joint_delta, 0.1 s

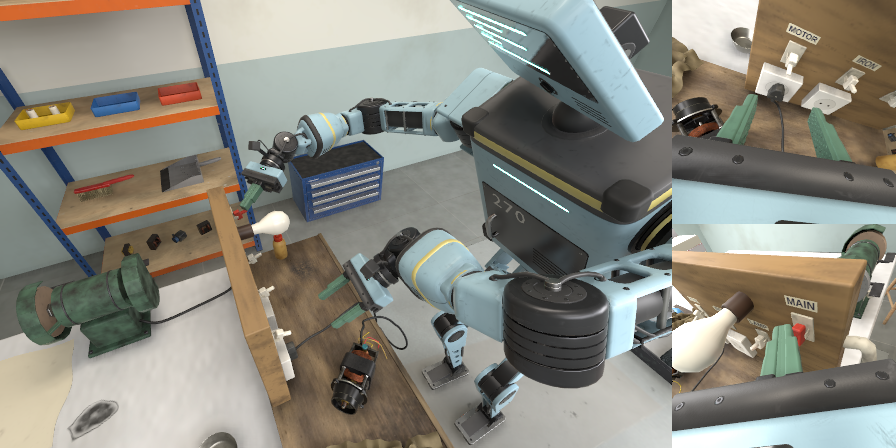R joints 76 70 -53 85 -49 31 120, 638 -411 256, 74 57 -35, 61 -79 1, 0. L joints 122 1 -117 103 32 -79 126, 547 -60 190, 83 -8 -55, 1 -99 16, 60. Torso joints 413. Camera 689 320 780, -29 -70 -66, -91 41 -3

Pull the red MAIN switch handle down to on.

R491497501500504491493500
